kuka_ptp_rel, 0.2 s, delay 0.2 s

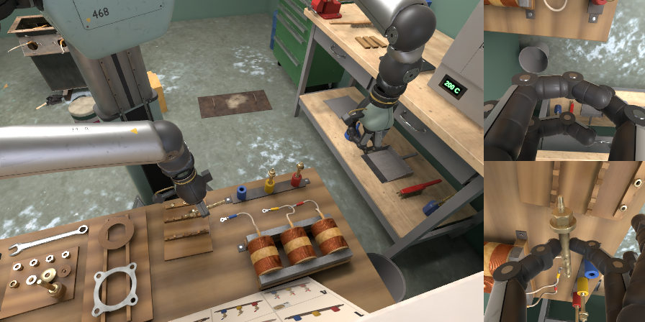R joints 76 29 -109 107 -58 -26 0, 449 -69 111, 15 14 -98, -95 30 -10, 5, tips 0 -12 144, 23 78 145, 0 11 146, -23 78 145. L joints 97 31 -115 61 -73 16 94, 655 321 256, 0 0 -100, -89 45 0, 18, tips 0 19 129, 23 22 97, 0 -17 131, -23 22 98. Torso joints 895. Base. Camera 778 -255 762, -45 46 -77, 69 72 3

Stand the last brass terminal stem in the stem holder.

R: PTP_REL {A1 -4.53, A2 3.94, A3 2.77, A4 3.92, A5 6.29, A6 -6.81, A7 10.61}
R: GRIP(0.0)
L: PTP_REL {A1 -0.01, A2 -0.01, A3 -0.01, A4 -0.07, A5 0.01, A6 0.03, A7 -0.05}
L: GRIP(17.5)
